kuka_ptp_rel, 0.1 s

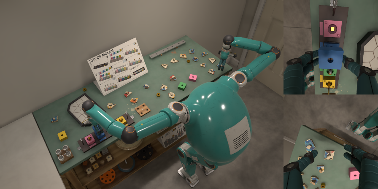R joints -38 91 86 134 -69 99 100, 287 -390 108, 0 -1 -100, -51 86 0, 67, tips 0 -43 145, 12 42 147, -12 42 147. L joints 123 122 -95 83 -76 93 -13, 370 642 100, 0 -1 -100, 100 0 0, 50, tips 0 33 145, 12 -34 147, -12 -34 147. Torso joints 354. Base. Camera -495 777 1354, 56 -32 -76, -56 -82 -7

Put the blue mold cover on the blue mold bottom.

R: GRIP(68.1)
L: PTP_REL {A1 -0.26, A2 -0.07, A3 -0.21, A4 0.03, A5 0.12, A6 -0.46, A7 -0.02}
L: GRIP(35.1)
